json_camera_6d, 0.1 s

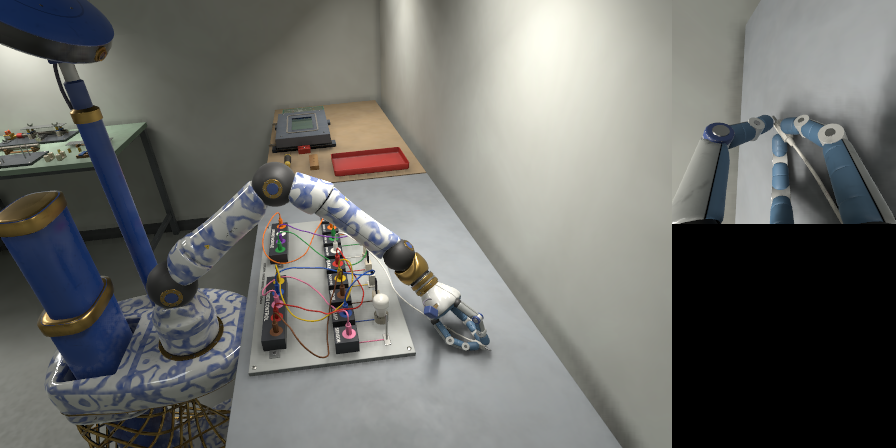R 305 256 864, 63 74 -24, -33 54 78, 14, tips 0 -23 146, 10 -1 143, -12 1 145. Base. Camera 702, -7 -85 -52
{"arm": {"position": [0.305, 0.256, 0.864], "rotation": [-0.699, 0.413, -0.584, -0.332, 0.536, 0.776], "gripper": 0.014, "thumb": [0.000, -0.023, 0.146], "index": [0.010, -0.001, 0.143], "middle": [-0.012, 0.001, 0.145]}, "base": [0.000, 0.000, 0.000]}

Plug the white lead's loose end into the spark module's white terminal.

{"arm": {"position": [0.305, 0.256, 0.864], "rotation": [-0.699, 0.413, -0.584, -0.331, 0.536, 0.776], "gripper": 0.010, "thumb": [0.000, -0.023, 0.146], "index": [-0.009, -0.002, 0.134], "middle": [0.008, -0.003, 0.133]}, "base": [0.000, 0.000, 0.000]}
